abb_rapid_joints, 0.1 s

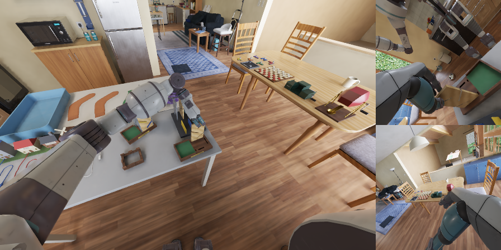R joints -14 55 86 138 71 -99 90, 338 -593 608, 73 31 -61, 36 -93 -5, 119, tips 21 -14 152, 30 130 154, 6 130 155. L joints 71 20 -65 81 105 -87 -112, 625 -104 193, 11 -42 -90, 93 36 -5, 17, tips 21 -40 153, 30 -77 155, 6 -77 154. Torso joints 553. Base. Head -4 48. Camera 127 -6 731, 66 -5 -75, -8 -100 0
T_ROB_R: MoveAbsJ [-14.1,55.5,85.7,137.8,71.0,-99.2,89.8], vmax, fine, tool0;
T_ROB_R: g_MoveTo 119.0;
T_ROB_R: Set_thumb [21.3,-13.6,151.9];
T_ROB_R: Set_index [30.0,129.6,153.6];
T_ROB_R: Set_middle [5.7,130.3,154.5];
T_ROB_L: MoveAbsJ [70.6,19.9,-64.7,81.2,105.2,-87.0,-112.0], vmax, fine, tool0;
T_ROB_L: g_MoveTo 16.6;
T_ROB_L: Set_thumb [21.3,-39.6,153.3];
T_ROB_L: Set_index [30.4,-76.7,154.9];
T_ROB_L: Set_middle [6.1,-76.5,154.4];
Set_torso [553.3];
Set_base [0.0,0.0,0.0];
Set_head [-4.3,48.3];

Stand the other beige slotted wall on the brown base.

T_ROB_R: MoveAbsJ [-14.2,55.4,85.5,137.9,70.9,-99.2,89.8], vmax, fine, tool0;
T_ROB_L: MoveAbsJ [72.0,20.4,-64.6,82.2,106.7,-86.9,-109.8], vmax, fine, tool0;
T_ROB_L: g_MoveTo 16.4;
T_ROB_L: Set_thumb [20.8,-39.3,153.3];
T_ROB_L: Set_index [30.3,-77.2,154.9];
T_ROB_L: Set_middle [6.2,-77.1,154.4];
Set_base [0.0,0.1,0.0];
